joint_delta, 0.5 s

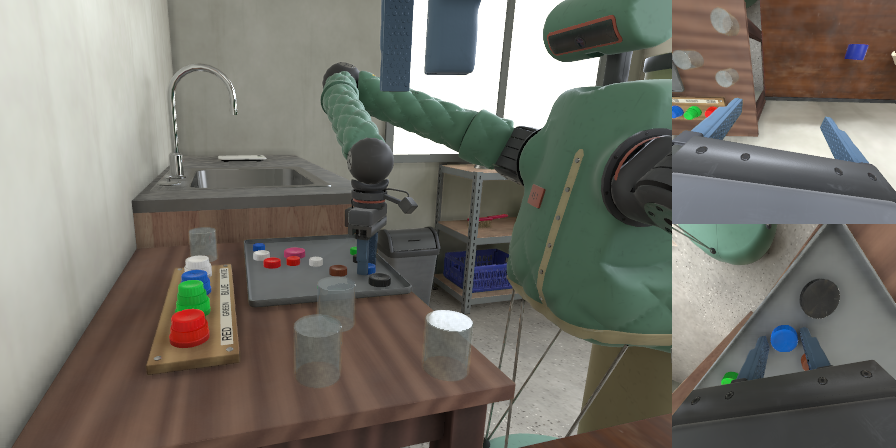R joints 115 31 -113 134 -81 69 -58, 504 -20 19, 0 0 -100, 43 90 0, 45. L joints 135 78 -102 112 112 -116 38, 559 522 334, 0 0 -100, 0 100 0, 110. Torso joints 468. Camera 622 776 301, -7 -97 -24, -100 6 1

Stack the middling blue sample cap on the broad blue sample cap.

R500499500498502501499485
